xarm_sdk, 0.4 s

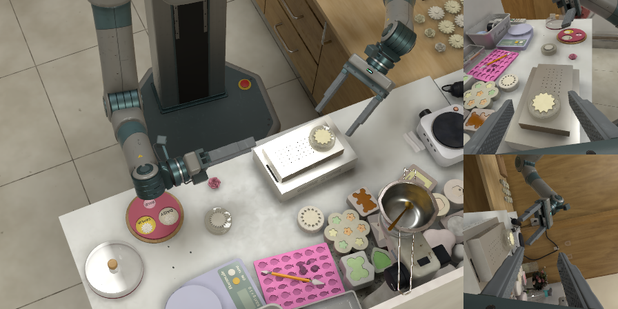R 536 -30 956, -8 100 0, 34 3 94, 56. L 505 222 904, 37 -73 -57, -89 -45 0, 92. Base. Camera 1384 -390 2545, -46 17 -87, 32 95 2
right.set_servo_cartesian([536.3, -30.0, 955.9, 89.9, -20.1, -175.4])
right.set_gripper_position(375)
left.set_servo_cartesian([504.7, 221.9, 904.0, 180.0, -55.1, -63.5])
left.set_gripper_position(611)
base.move(0.0, 0.0, 0.0)

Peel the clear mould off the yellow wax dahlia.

right.set_servo_cartesian([536.3, -30.1, 955.8, 89.9, -20.1, -175.4])
left.set_servo_cartesian([510.1, 207.8, 888.8, 180.0, -55.1, -63.5])
base.move(-0.1, 0.2, 0.0)
